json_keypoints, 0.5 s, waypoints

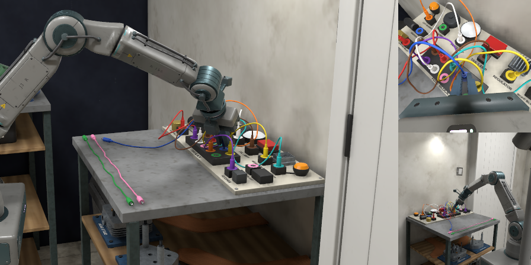R 705 70 60, 33 48 -82, 82 -57 -1, 11. Base. Camera 314 -1588 606, 18 94 -29, 98 -19 2
{"arm": {"points": [665.7, 12.7, 157.7, 692.3, 78.5, 59.8, 717.5, 60.9, 59.6]}, "base": [0.0, 0.0, 0.000]}

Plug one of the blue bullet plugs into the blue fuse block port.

{"arm": {"points": [665.0, 12.7, 137.5, 696.3, 75.0, 39.3, 712.7, 63.5, 39.3]}}
